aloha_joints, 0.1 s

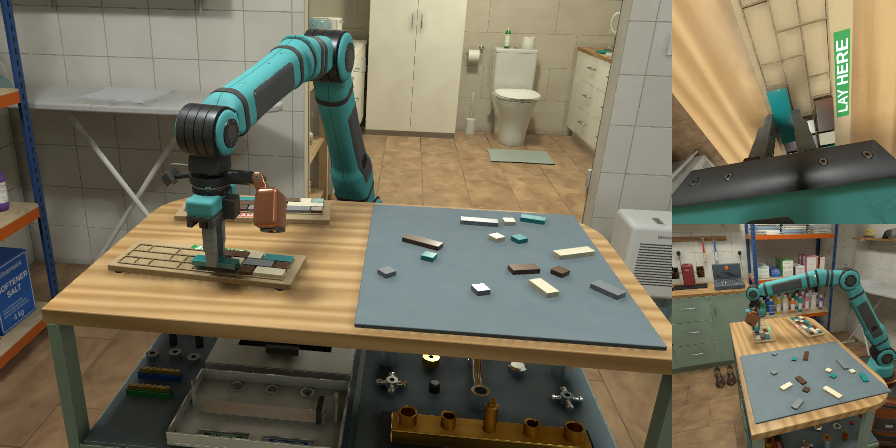R joints 35 26 76 0 79 -98, 759 -483 42, 0 0 -100, -90 44 0, 24. Camera 1756 -536 492, -90 25 -37, 26 97 2
[0.606, 0.451, 1.319, 0.002, 1.371, -1.718, 0.21]

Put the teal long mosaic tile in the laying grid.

[0.605, 0.454, 1.333, 0.003, 1.355, -1.717, 0.00]
